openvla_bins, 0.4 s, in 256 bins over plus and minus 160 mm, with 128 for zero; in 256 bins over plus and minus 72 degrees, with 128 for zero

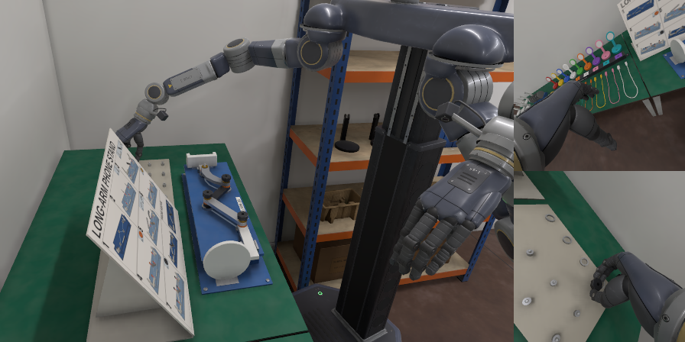R -422 -38 1236, -6 88 47, -80 23 -55, 22, tips 15 28 124, 24 65 125, 6 65 125, -10 41 59, -22 41 54. L 248 112 536, -6 88 47, 86 -19 47, 96, tips 15 12 123, 21 -106 124, 4 -106 125, -13 -107 122, -28 -104 102. Base. Camera 613, 6 -88 -47

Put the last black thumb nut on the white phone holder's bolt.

169 98 97 131 97 112 20 128 128 128 128 128 128 128 128 128 128 128 128 128 128 128 128 128 128 128 128 128 255 128 128 128 128 128 128 128 128 128 128 128 128 128 128 128 128 128 128
